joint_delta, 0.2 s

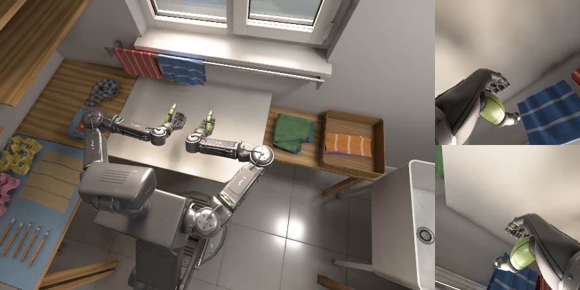R joints 87 28 -95 122 30 -90 -84, 531 -73 952, 100 0 4, 4 0 -100, 60, tips 15 9 124, 21 84 125, 4 85 125, -12 84 122, -28 87 109. L joints 89 36 -97 127 30 -87 -85, 524 116 950, 100 0 3, -3 0 100, 61, tips 15 -9 125, 21 -84 126, 4 -85 125, -12 -85 122, -28 -87 109. Torso joints 331. Base. Camera 30 -314 1887, 36 17 -92, 28 -96 -7

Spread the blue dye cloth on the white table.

R500503500501500502500499t500500500i500500500m500500500r500500500l500500500 L500497500499501498500499t500500500i500500500m500500500r500499500l500500500 B488539504
